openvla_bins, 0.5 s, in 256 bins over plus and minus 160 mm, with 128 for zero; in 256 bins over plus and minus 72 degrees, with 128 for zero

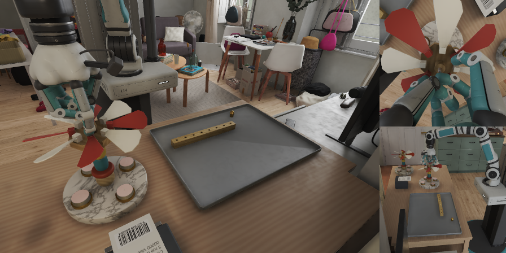R -216 -11 404, -2 85 53, -93 19 -33, 25, tips 0 29 98, 37 -11 145, 5 -15 115, -4 -17 113, -36 -11 144. Base. Camera 431, 3 -83 -56

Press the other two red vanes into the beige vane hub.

129 113 115 130 128 128 50 128 128 128 129 127 129 128 128 128 128 128 128 127 125 130 128 128 128
